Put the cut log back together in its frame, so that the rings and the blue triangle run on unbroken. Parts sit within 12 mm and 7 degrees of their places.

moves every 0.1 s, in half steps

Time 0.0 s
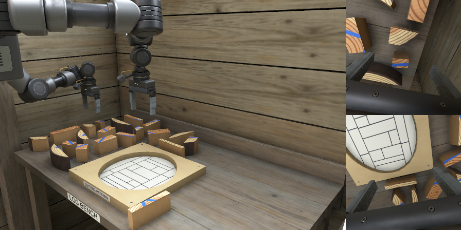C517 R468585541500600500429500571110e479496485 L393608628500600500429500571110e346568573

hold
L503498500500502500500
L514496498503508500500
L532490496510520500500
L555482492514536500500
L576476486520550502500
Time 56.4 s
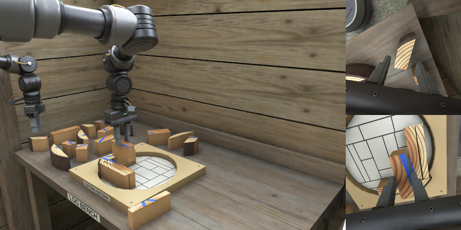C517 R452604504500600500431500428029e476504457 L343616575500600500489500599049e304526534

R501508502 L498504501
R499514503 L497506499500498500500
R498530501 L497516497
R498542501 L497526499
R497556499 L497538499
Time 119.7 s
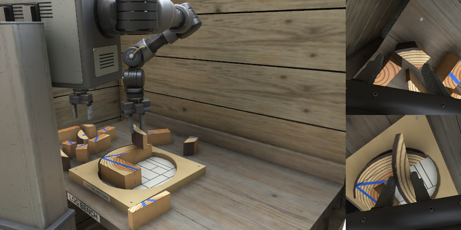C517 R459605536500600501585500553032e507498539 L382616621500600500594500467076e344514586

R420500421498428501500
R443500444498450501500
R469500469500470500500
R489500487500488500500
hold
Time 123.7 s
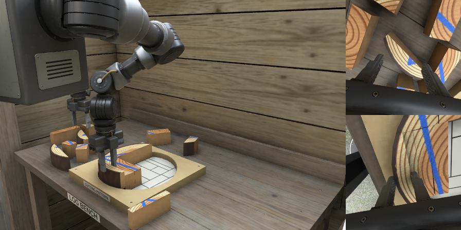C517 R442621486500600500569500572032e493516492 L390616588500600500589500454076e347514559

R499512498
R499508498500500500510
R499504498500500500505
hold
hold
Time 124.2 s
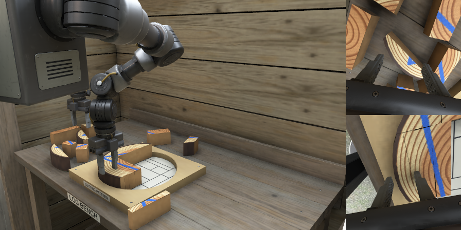C517 R442622486500600500569500572037e492517492 L390616588500600500589500454076e347514559

hold
R500500500
L500500500500500500477
R500490500 L496500502
R503478505 L491500505500502500500
R517468523 L479500511500508500500
R533466546 L467498520500512500500
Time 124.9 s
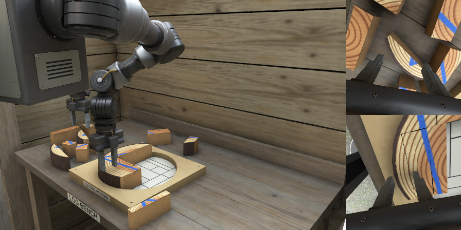C517 R442620486500600500569500572037e493514492 L389616589500600500588500453076e346514559

R557476578 L455500526500514500500
R577488606 L450500529500516500500
R591498624 L446500531500518500500
R594500631e533492485 L445500533500520500500
R594500631 L444500532500520500500
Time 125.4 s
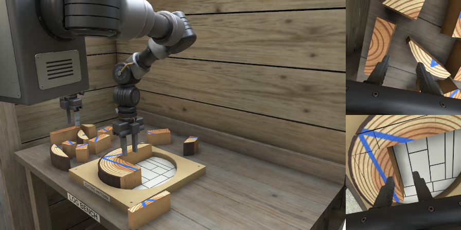C517 R460616511500600500569500572037e502508490 L376616596500600500581500441053e341513559

R594500627 L444500532500518500500
R586500620 L450500529500516500500
R572500602 L457500525500514500500
R551500570 L471500518500510500500
R529500541 L483498511
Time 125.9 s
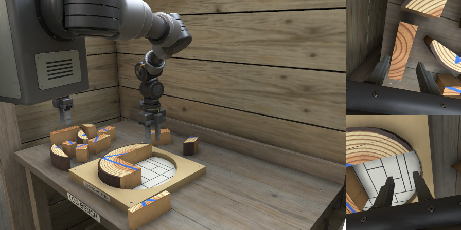C517 R478616537500600499569501572037e498509492 L365616602500600500573500431053e338512559

L495498503500502500500
R504500503
hold
hold
hold
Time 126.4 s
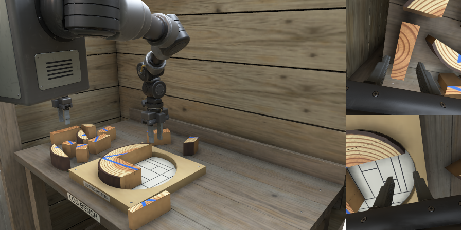C517 R480616539500600500569500572037e497509492 L365616603500600500572500430053e338512559

L500504500
R500500500 L500510500
L499522498
L499534498
L499542498
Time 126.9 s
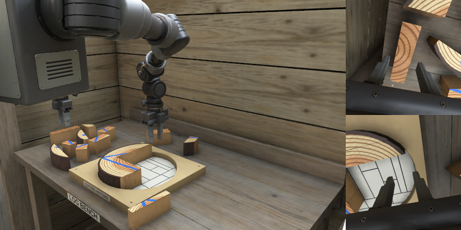C517 R480616539500600500569500572037e497509492 L364618603500600500572500431053e339515558

L503542501
L500532500
L500520500502500499478
hold
hold
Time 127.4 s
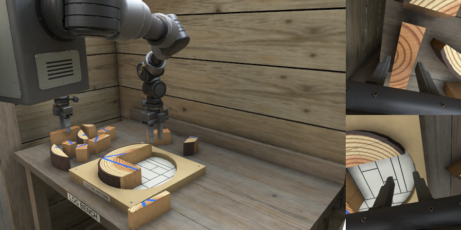C517 R480616539500600500569500572037e497509492 L364626603500600500572500431042e342520557

hold
hold
hold
L502498499
R501500497 L502490499500500500490
R505500493 L502478499
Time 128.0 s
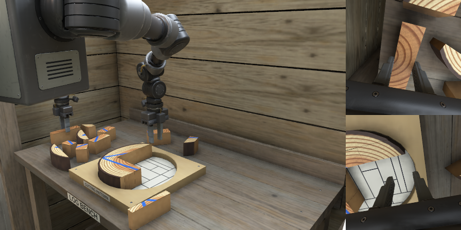C517 R480616539500600500569500572037e497509492 L365625603500600500572500431036e342520557

R511498483 L502450499500502500500
R517498473 L509426491500506500500
R523498463 L528406472500514500500
R529500456 L551410446500522500500
R532500454 L579432422500534500500
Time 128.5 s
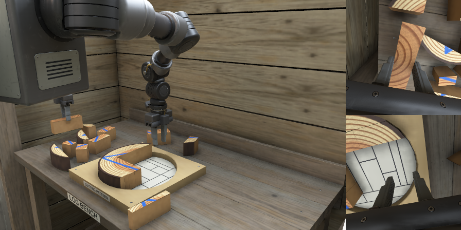C517 R485616532500600500569500572037e504508489 L371608597500600501564500424036e334507560

R532500454 L596462404498544501500
R530500455 L607486394498550501500
R530500455 L610494392498550501500e561488504
R530500455 L609498390500548500500
R530500455e544502468 L609498390499548498500
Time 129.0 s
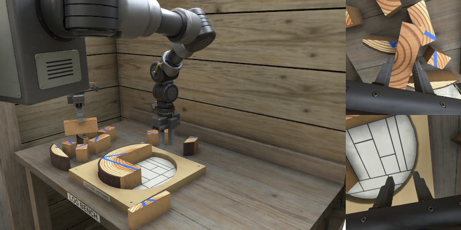C517 R492616521500600500569500572037e515506482 L396605572500600501530501405036e344503561

R529500453e546508462 L607500389499550498500
R528500454e545508460 L606498392498550501500
R529498456 L608498393500550500500
R530500455 L608500393500548500500
R531498456 L608500391499548498500
